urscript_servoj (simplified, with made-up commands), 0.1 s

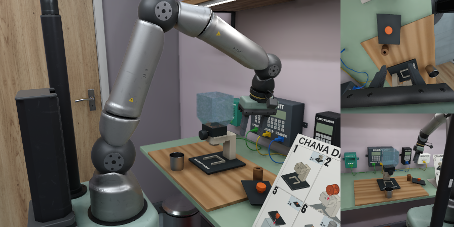R joints 13 15 7 105 14 62 92, 499 -2 214, -1 25 -97, -97 25 7, 51. Torso joints 533. Camera -105 -712 505, 39 89 -24, 91 -41 -3
servoj([0.2280, 0.2633, 0.1217, 1.8400, 0.2484, 1.0893, 1.6011])
rq_move(136)
set_torso([0.533])

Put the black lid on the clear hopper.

servoj([0.2934, 0.3296, 0.1476, 1.8792, 0.2088, 0.9941, 1.6059])
